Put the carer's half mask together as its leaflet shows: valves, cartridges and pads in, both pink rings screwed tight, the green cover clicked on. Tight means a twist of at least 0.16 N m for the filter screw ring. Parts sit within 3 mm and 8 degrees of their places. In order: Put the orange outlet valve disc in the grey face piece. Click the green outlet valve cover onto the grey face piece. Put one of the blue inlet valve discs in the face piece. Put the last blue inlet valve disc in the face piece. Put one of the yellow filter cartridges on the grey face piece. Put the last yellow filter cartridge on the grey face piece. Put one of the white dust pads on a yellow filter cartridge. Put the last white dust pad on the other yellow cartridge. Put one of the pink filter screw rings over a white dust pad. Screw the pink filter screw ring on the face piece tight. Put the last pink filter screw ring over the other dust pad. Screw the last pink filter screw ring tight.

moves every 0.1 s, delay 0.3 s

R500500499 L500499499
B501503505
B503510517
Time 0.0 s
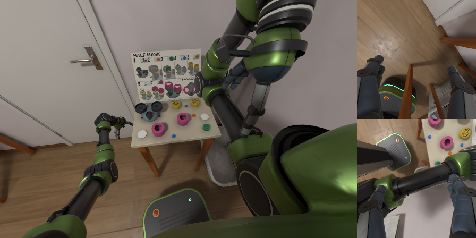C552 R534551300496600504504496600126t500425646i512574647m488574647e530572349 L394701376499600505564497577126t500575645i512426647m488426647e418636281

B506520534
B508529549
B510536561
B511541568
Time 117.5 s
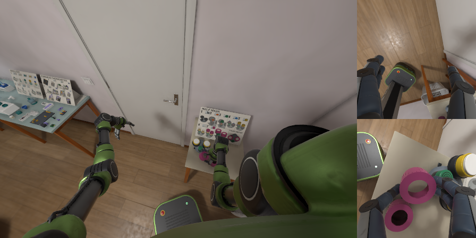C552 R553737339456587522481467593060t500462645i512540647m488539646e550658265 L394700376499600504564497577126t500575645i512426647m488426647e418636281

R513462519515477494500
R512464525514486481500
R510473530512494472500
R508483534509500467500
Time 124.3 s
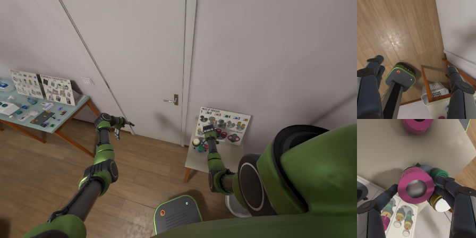C552 R561734366488599491420484442072t500455645i512544646m488544646e549656277 L394700376499600504564497577126t500575645i512426647m488426647e418636280

R501499501
hold
hold
hold
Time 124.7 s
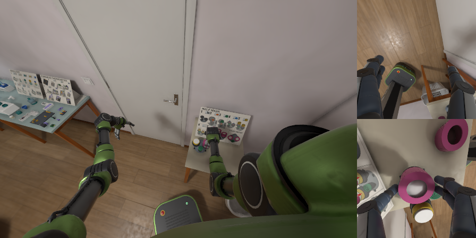C552 R561734366495599486469486406072t500455645i512544646m488544646e549657273 L394700376499600504564497577126t500575645i512426647m488426647e418636281

hold
Rt500505500i500496500m500496500
Ri500495500m500495500
Rt500505500i500495500m500495500
Rt500500501i500499500m500495500
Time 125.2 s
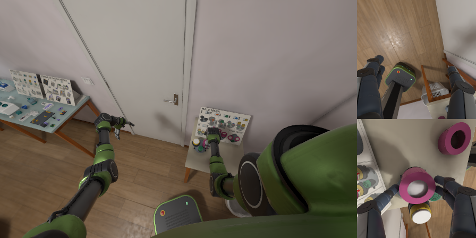C552 R561734366496599487473486405071t500455645i512544646m488544646e549657273 L394700376499600504564497577126t500575645i512426647m488426647e418636281

Rt500507500i500495500m500495500
Rt500522496i500484498m500485498
Rt500535489i500474495m500475495
Rt500536488i500471494m500472494
Rt500536488i500469493m500469493
R499502498
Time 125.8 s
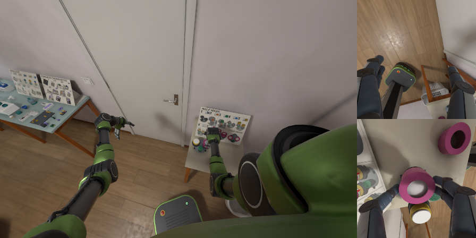C552 R561734366496599487473486405062t500461645i512540647m488540646e549657273 L394700376499600504564497577126t500575645i512426647m488426647e418636281

R499505498500502500500
R499505498500512500500
R499505498500526500500
R500505497499543501500
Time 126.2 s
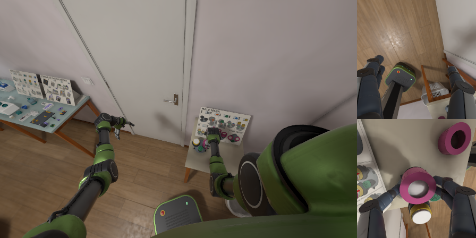C552 R561734366496599487473486405061t500462645i512540646m488540646e549657273 L394700376499600504564497577126t500575645i512426647m488426647e418636280

R500505497500557500500
R501505497500565500500
R501505496500570499500
R501505497500571499500
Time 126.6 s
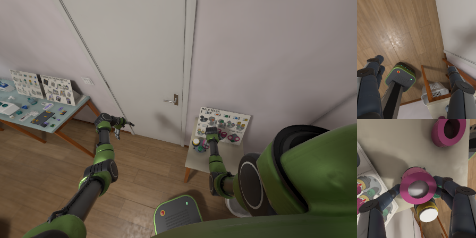C552 R561734367492599488448486416060t500463645i512540646m488540646e549657274 L394701376499600505564497577126t500575645i512426647m488426647e418636281

R500505497499572499500
R500505497499572499500
R500505497499571500500
R500505497499571500500
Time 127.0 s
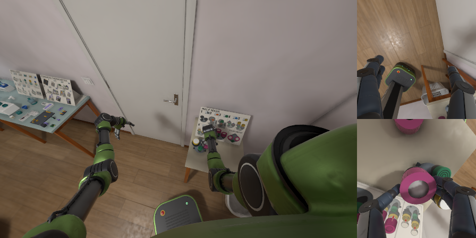C552 R561734366486599497405485472060t500463644i512540646m488540646e549656279 L394700377499600505564497577126t500575645i512426647m488426647e418636281

R499505497499571500500
R499505498499571500500
R499505498499571500500
R500505498498572500500
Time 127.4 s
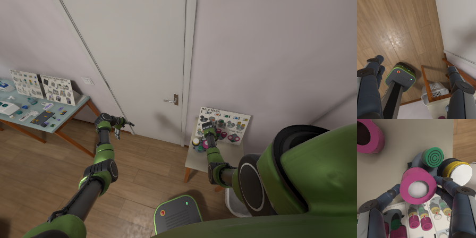C552 R561735366487599509417485553060t500463644i512540646m488540646e549654287 L394701377499600505564497577126t500575645i512426647m488426647e418636282

R500505498498572501500
R500505498499572501500
R500505498499570501500
R500505498499563501500
